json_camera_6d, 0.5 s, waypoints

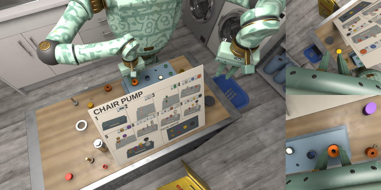R -42 -70 782, 8 58 81, -91 37 -18, 31. L 293 -76 574, 2 49 87, -93 -30 19, 24. Base. Camera 729, -3 -48 -87
{"right": {"position": [-0.042, -0.070, 0.782], "rotation": [0.400, 0.723, -0.564, -0.913, 0.368, -0.175], "gripper": 0.031}, "left": {"position": [0.293, -0.076, 0.574], "rotation": [-0.357, 0.821, -0.446, -0.934, -0.302, 0.193], "gripper": 0.024}, "base": [0.000, 0.000, 0.000]}

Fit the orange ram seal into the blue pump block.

{"right": {"position": [-0.042, -0.066, 0.788], "rotation": [0.400, 0.723, -0.564, -0.913, 0.368, -0.175], "gripper": 0.031}, "left": {"position": [0.293, -0.076, 0.574], "rotation": [-0.357, 0.821, -0.446, -0.934, -0.302, 0.193], "gripper": 0.024}, "base": [0.000, 0.000, 0.000]}
